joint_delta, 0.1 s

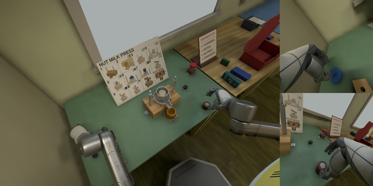R joints -5 28 -50 124 -33 -87 96, 436 -195 79, 28 10 -95, 76 -63 16, 68, tips 12 9 134, 26 93 135, 7 93 136, -11 43 71. L joints 5 23 3 94 -2 -55 33, 608 515 66, 20 10 -97, -87 -44 -23, 35, tips 14 -25 134, 26 -74 135, 7 -76 135, -11 -43 72. Torso joints 888. Base. Camera 238 307 789, 53 -20 -83, -46 -89 -7

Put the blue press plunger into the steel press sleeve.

R500500500500500500500501t500500500i500500500r500500500 L515507494470528480491493t501496500i500504500m500505500r500500500 B500500500
